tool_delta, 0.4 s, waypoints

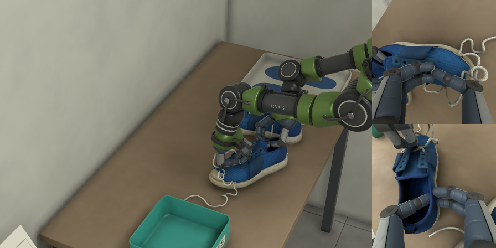R 220 1157 1475, -58 75 -32, -49 0 87, 1, tips 0 -10 129, 12 6 130, -12 10 130. L 140 1144 1382, 32 92 21, -79 38 -47, 0, tips 0 5 131, 12 -9 132, -12 -5 132. Base. Camera 1213, -1 59 81, 100 1 0

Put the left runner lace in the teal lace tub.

R491498503500501498499t500517489i500489493m500487492 L500496484500481500500t500483485i500517489m500514490 B500500500
